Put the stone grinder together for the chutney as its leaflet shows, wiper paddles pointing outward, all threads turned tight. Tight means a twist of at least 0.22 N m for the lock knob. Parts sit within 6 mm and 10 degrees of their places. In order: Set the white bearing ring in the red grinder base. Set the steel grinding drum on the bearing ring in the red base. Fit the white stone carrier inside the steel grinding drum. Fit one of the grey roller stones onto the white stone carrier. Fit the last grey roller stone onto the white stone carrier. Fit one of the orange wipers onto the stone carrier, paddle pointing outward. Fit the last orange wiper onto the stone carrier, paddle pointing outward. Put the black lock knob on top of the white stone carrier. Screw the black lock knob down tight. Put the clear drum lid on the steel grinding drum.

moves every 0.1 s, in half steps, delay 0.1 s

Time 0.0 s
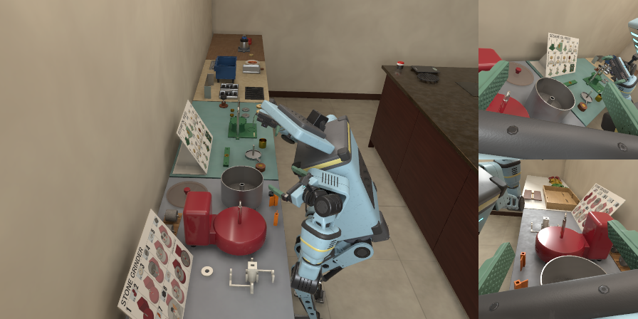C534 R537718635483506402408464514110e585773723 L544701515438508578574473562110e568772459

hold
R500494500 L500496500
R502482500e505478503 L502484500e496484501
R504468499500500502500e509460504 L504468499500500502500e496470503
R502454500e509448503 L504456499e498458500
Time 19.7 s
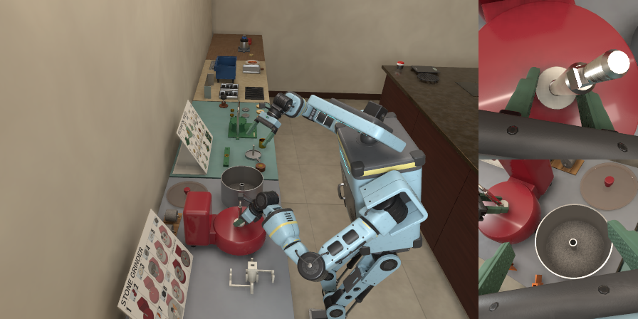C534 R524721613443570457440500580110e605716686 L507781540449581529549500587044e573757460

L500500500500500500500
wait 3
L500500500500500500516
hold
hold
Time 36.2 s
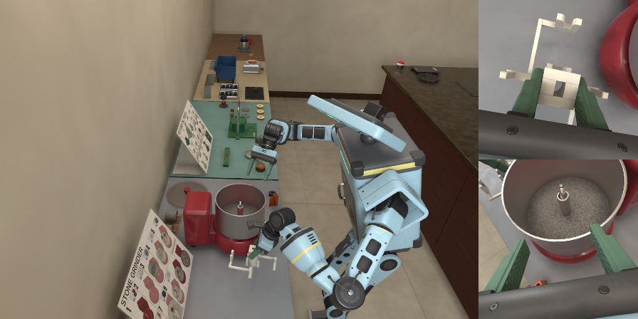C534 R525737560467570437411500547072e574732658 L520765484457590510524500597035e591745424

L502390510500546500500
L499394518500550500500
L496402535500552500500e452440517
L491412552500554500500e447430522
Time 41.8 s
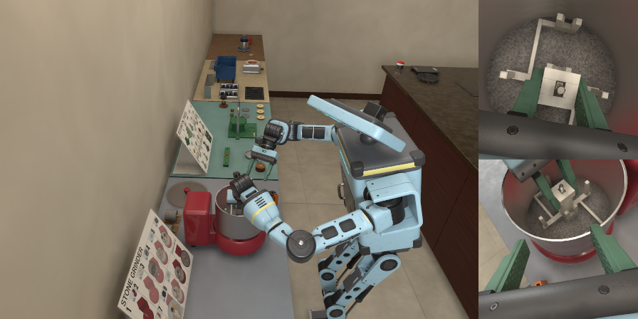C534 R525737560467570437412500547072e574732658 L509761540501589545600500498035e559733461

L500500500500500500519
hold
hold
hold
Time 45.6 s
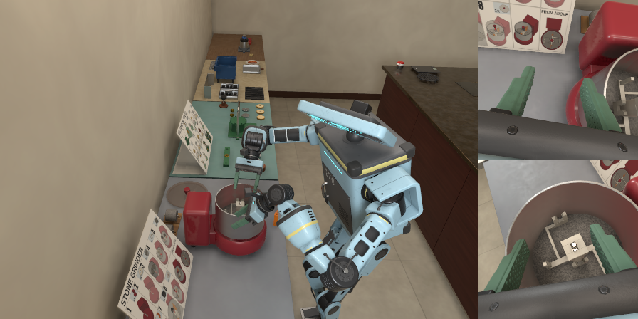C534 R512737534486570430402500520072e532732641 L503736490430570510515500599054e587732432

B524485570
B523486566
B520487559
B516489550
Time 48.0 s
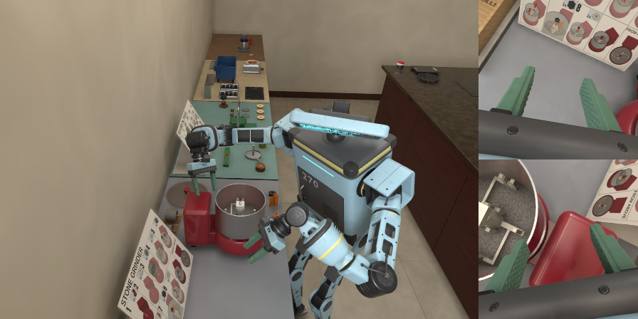C534 R472738536518587454423483438072e488723627 L514736453431571486480500598054e612732428

R431538578508468523500
R432544573508468523500
R431552567506468523500
R432558561504468524500
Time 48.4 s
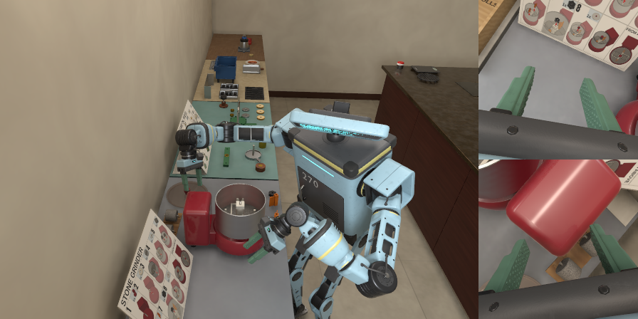C534 R456747553514592463444476420072e490722634 L514736454431571486480500598054e612732428

R434566551502468522500
R436574542500468522500
R439580533498470523500
R442584525496472523500
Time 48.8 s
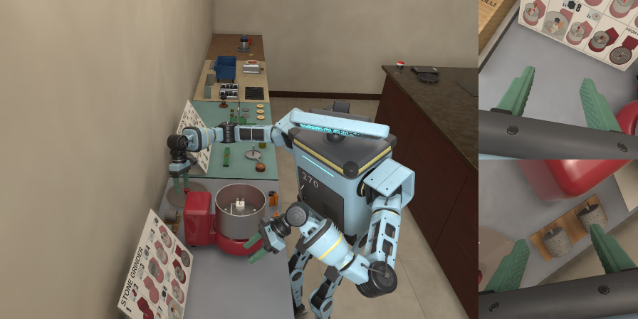C534 R442761565507594467470470409072e492725637 L514736454431571486480500598054e612732428

R448584518496472521500
R455578510497474519500
R469570499498484513500
R486562488
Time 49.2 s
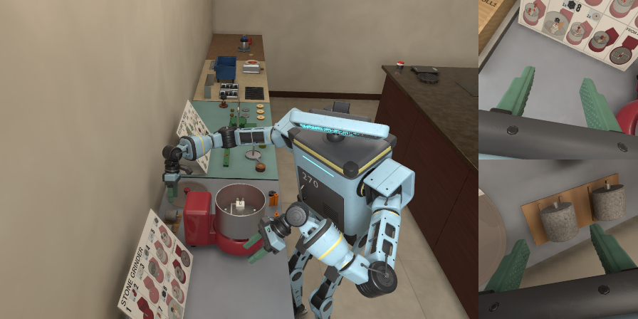C534 R430780570501594465495465407072e493730635 L514736454431571486480500598054e612732428

R495552485
R499540484
R498520490
R500506498
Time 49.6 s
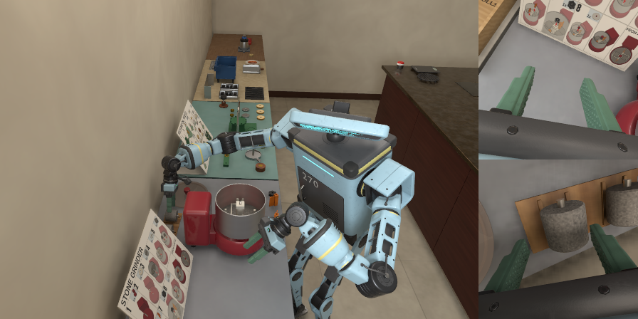C534 R428791567500593464498464407072e493735630 L514736454431571486480500598054e612732428

hold
hold
R503508485500502500500
R506518475500506500500
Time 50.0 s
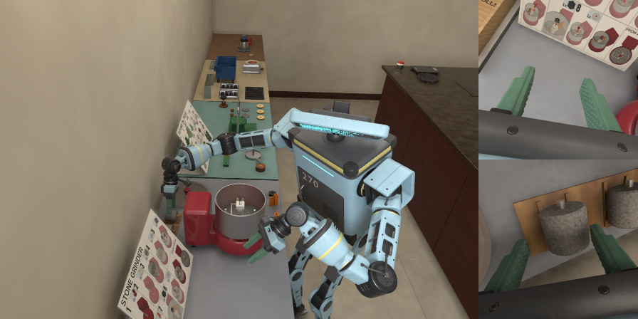C534 R428792566499593464498464407072e493735630 L514736454431571486480500598054e612732428

R506524477
R501524486
R499516494
R500504498
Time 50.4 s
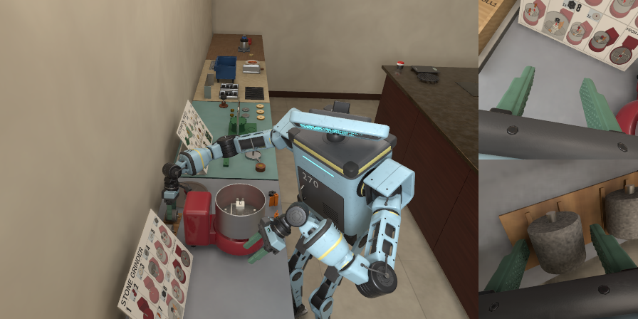C534 R429797562499593464496464407072e493738627 L514736453431571486480500598054e612732428

hold
R502500500500500502465
R500500500
hold
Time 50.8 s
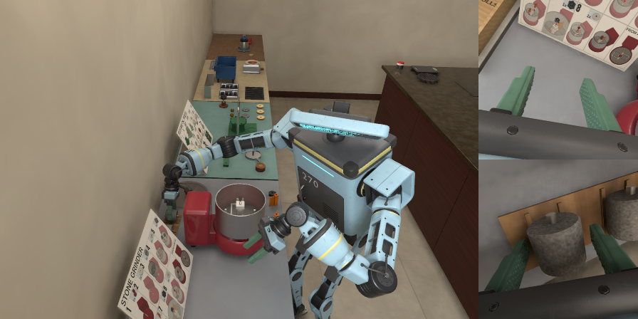C534 R429797562498593464496464407064e493738627 L514736454431571486480500598054e612732428

hold
hold
hold
R500476500
R502450500
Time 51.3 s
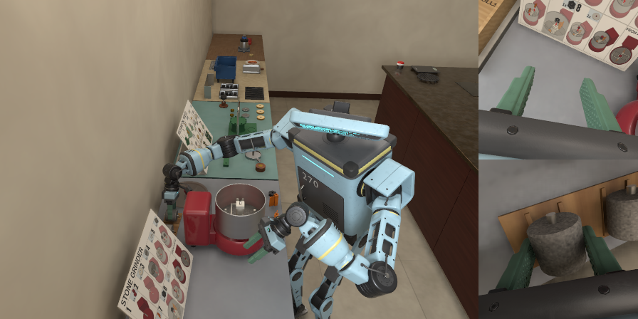C534 R429797562498594465496465407054e493738627 L514736454431571486480500598054e612732428

R504428499500506498500
R510418500502514498500
R516404497504522497500
R522398498506528497500
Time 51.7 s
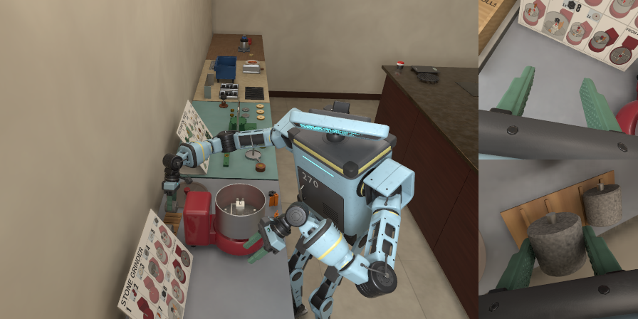C534 R431781562496594466488466407054e492733630 L514736454431571486480500598054e612732428

R524396498507530495500
R526394495507532495500
R524392496505532495500
R524394498505532495500
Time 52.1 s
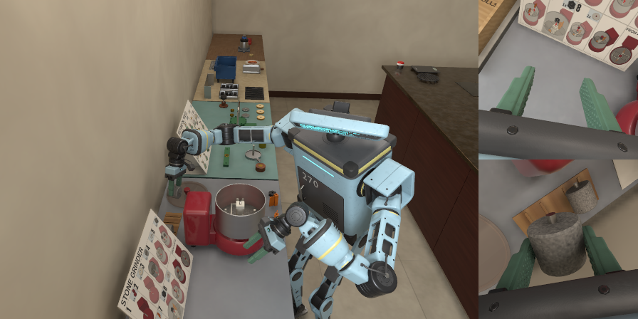C534 R436758561491596473465471411054e491725633 L514736454431571486480500598054e612732428

R524394498507532495500
R526394497508532497500
R532396496508534497500e488446480
R539400493507536495500e491428483
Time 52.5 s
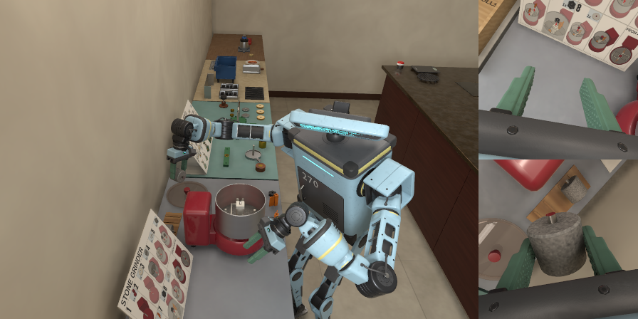C534 R441735561488597481443477421054e488716630 L514736454431571486480500598054e612732428

R551406491507538493500e496424487
R563414491507540493500e503426493
R579434488507536493500e506434497
R594452483504534491500e509440503
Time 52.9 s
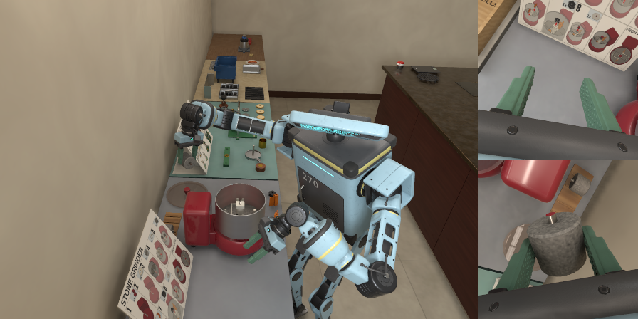C534 R454715559487599490422484440054e487700627 L514736454431571486480500598054e612732428

R602480481504534491500e512448508
R606500481503534491500e514450512
R604524481502534489500e510470508
R600544482502534489500e502492500
